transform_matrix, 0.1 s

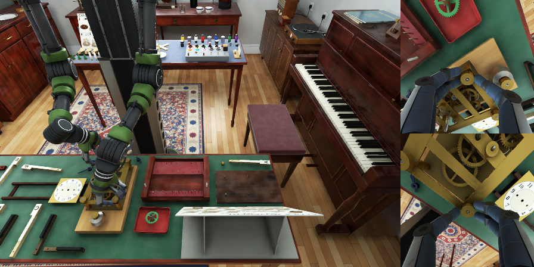R 389 -54 906, 1 0 -100, 71 -70 1, 25, tips 0 -22 146, 12 20 147, -12 20 146. L 582 70 906, -1 1 -100, 77 -64 -2, 23, tips 0 21 145, 12 -19 146, -12 -19 146. Base. Camera 980 401 1655, -71 0 -71, 1 100 -1
right matrix: 0.704 0.711 0.012 0.389 0.711 -0.704 0.004 -0.054 0.011 0.006 -1.000 0.906; gripper: 0.025; thumb: 0.000 -0.022 0.146; index: 0.012 0.020 0.147; middle: -0.012 0.020 0.146
left matrix: 0.641 0.767 -0.013 0.582 0.767 -0.641 0.009 0.070 -0.002 -0.016 -1.000 0.906; gripper: 0.023; thumb: 0.000 0.021 0.145; index: 0.012 -0.019 0.146; middle: -0.012 -0.019 0.146
base: 0.000 0.000 0.000

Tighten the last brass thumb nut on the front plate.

right matrix: 0.517 0.856 -0.002 0.389 0.856 -0.517 0.005 -0.054 0.003 -0.005 -1.000 0.907; gripper: 0.013; thumb: 0.000 -0.016 0.145; index: 0.012 0.014 0.146; middle: -0.012 0.016 0.146
left matrix: 0.435 0.900 0.002 0.584 0.900 -0.435 0.000 0.068 0.001 0.002 -1.000 0.906; gripper: 0.019; thumb: 0.000 0.022 0.146; index: 0.012 -0.015 0.146; middle: -0.012 -0.014 0.146
